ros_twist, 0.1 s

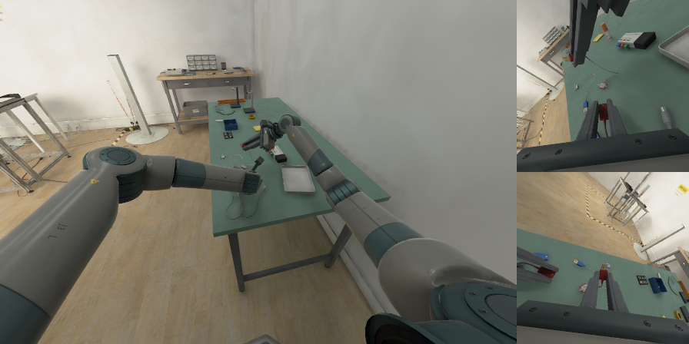R 864 -194 146, 56 58 -59, 82 -30 48, 17. L 768 -153 58, 84 -11 -54, -39 -80 -45, 19. Camera 139 -28 583, 74 -24 -63, -30 -95 0

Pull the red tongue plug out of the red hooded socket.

right_twist: {linear: {x: 0.042, y: 0.013, z: 0.112}, angular: {x: 0.36, y: 0.27, z: -0.55}}
right_gripper: {position: 0.000}
left_twist: {linear: {x: 0.005, y: -0.004, z: -0.017}, angular: {x: -0.41, y: 0.00, z: 0.44}}
left_gripper: {position: 0.000}
